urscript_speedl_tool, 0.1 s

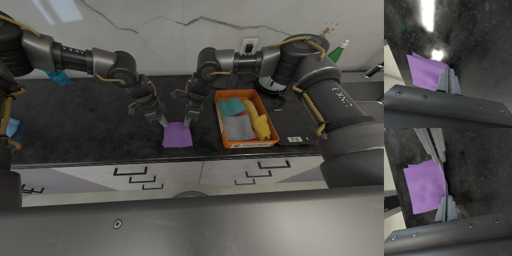R -28 497 362, -28 95 -15, -7 14 99, 2. L -128 497 357, 30 95 -12, -3 13 99, 3. Base. Head -3 56. Camera 523, 0 83 56, 100 0 0

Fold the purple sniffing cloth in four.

speedl(in_tool([0.000, 0.000, 0.000, 0.00, 0.00, 0.00]), a=5) # right
rq_move(254) # right
speedl(in_tool([-0.001, 0.001, 0.000, 0.04, 0.04, -0.02]), a=5) # left
rq_move(253) # left
set_base([0.000, 0.000, 0.00])
set_head([0.00, 0.00])
